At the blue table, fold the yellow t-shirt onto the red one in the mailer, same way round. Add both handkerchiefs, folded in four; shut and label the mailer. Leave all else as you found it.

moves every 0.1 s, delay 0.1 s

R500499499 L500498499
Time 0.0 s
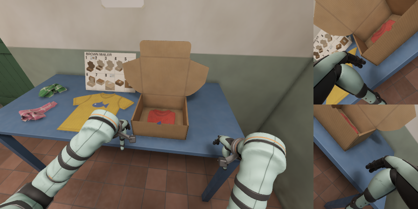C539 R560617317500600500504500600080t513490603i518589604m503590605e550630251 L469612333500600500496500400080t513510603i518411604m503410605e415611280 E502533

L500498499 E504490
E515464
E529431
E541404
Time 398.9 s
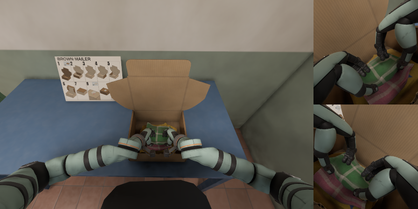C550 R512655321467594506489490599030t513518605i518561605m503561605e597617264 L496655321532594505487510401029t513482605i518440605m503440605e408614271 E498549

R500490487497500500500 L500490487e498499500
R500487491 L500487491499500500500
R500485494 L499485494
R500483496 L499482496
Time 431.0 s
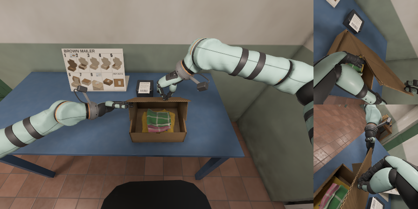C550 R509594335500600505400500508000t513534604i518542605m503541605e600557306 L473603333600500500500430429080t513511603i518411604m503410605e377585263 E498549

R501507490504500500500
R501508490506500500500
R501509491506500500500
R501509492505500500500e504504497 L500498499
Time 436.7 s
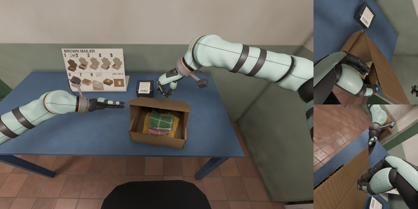C550 R510593337500600503400500509000t512533604i518540605m503541605e599554306 L464603335600501496499416446032t513482604i518438605m503436605e375579264 E498549

L502497501484504502500t499500500i500501500m500502500
L502497501484504502500t500495499i500503499
L502497501485503502500t500504501i500496501
Rt501503498 L502497501485503501500i500497500
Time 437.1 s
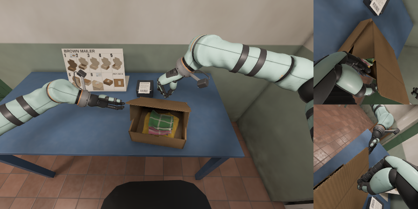C550 R510592337500600503400500509000t512533604i518540605m503541605e599554306 L465602336600501490498405469027t513479604i518442605m503438605e377576271 E498549

L502497501484503501500
L502498500485503502500
L502498500487503502500t500501500
L501498500490502501500
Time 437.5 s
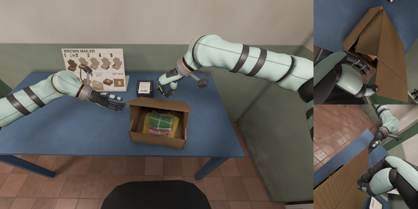C550 R510592337500600503400500509000t512533604i518540605m503541605e599554306 L465602336599500485499400492031t513482605i518438605m503438605e380574277 E498549

L501498500493501501500
Rt500503499
L501498499
L501498499500500500500
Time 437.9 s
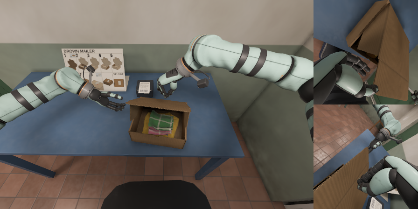C550 R510592337500600503400500508000t511533604i518540605m503541605e599554306 L466602337599500484500400501032t513483604i518438605m503438605e382573280 E498549

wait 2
R499498499500501500500 L503498498
R498498498500502500500 L505498498
R498498498501502500500 L506498498
L506499498
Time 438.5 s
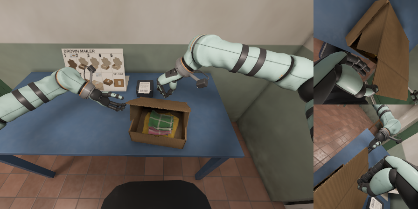C550 R509592337500600503401500510000t511533603i518539605m503541605e599554306 L467602337599500484500400501032t513483604i518438605m503438605e383573281 E498549

R499499498500502500500 L506499498
R499499498 L506498498
R499498498501501500500 L506498498
R499498498501501500500 L506499498
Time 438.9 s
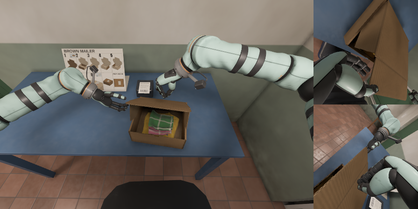C550 R508592337501600504401500512000t511533603i518539605m503541605e599554307 L469601336599500484500400501032t513483604i518438605m503438605e383574282 E498549

R499499499500502500500 L506499498
R499499499 L506499498
R499498498501501500500 L506499498
R498498498501502500500 L506498498
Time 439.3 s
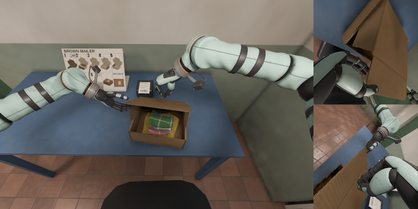C550 R508592337501600504401500515000t511533603i518540605m503541605e598553307 L472602336599500484500400501032t513483604i518438605m503438605e384574283 E498549

R498498498 L506498497
R498499498500502500500 L506499498
R497499497501503500500 L504499498505500499500
R497498497501503500500 L501499498511500498500
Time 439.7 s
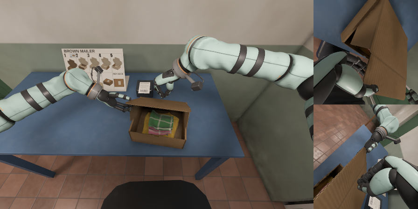C550 R507592337501600505402500517000t511533603i518540605m503541605e598553307 L474602336599500484500400501032t513483604i518438605m503438605e385575283 E498549

R497498498501503500500 L500499499514500498500
R496498497501503500500 L500498499515500497500
R497498497501503500500 L500499499515500497500
R497499498501503500500 L500499499514500498500
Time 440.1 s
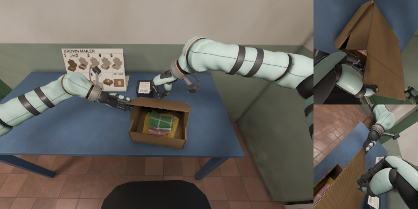C550 R505592336501600506402500522000t511533603i518540605m503541605e597552308 L474602336599500484497402482032t513483604i518438605m503438605e383577280 E498549

R498499497 L501500498511500498500
R500500495501501500500 L501501497509500498500
R501501494502500500500 L500501497509500499500
R500501494 L500501496510500499500
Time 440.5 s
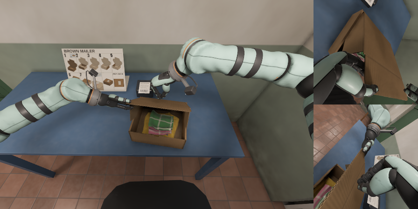C550 R504592335502600508403500525000t511533603i518540605m503541605e597552308 L474602335599500484494407464032t513483604i518438605m503438605e382579276 E498549

R499501494502500500500t501504500 L501502496510500498500
R499501493 L500502497510500498500
R500501493502500500500 L500502497510500498500
R500502494t501503499 L501502497510499498500
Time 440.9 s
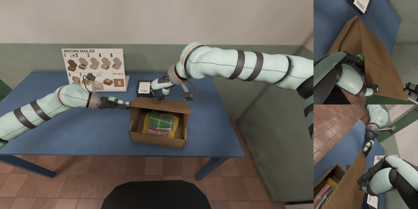C550 R503593333502599510403499525000t511533604i518540605m503541605e597552308 L474604334599500483492413451032t514483605i518438605m503438605e381582273 E498549

R500503494502500500500 L501502497510499499500t497499499
R500503495502500499500 L500502497510500499500
R500502495502500499500t501503499 L501502498510500498500t496499500i500500501
R500502494 L501503498510500498500t497498500
